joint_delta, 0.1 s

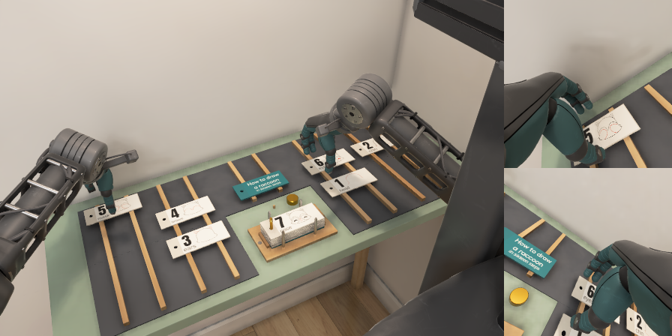R joints 40 19 -31 96 21 -86 25, 631 -137 895, 2 0 -100, 99 12 2, 61, tips 15 9 124, 24 85 125, 6 86 125, -10 40 65. L joints 68 46 -71 77 50 -59 43, 704 320 872, 3 0 -100, -99 -12 -3, 61, tips 15 -9 124, 24 -84 126, 6 -85 125, -10 -40 66. Torso joints 365. Base. Camera -22 193 1469, 75 -20 -63, -31 -95 -6

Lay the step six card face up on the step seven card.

R526516510424529554461499t500500500i500500500m500500500r500500500 L501500500500501499499501t500500500i500500500m500500500r500500500
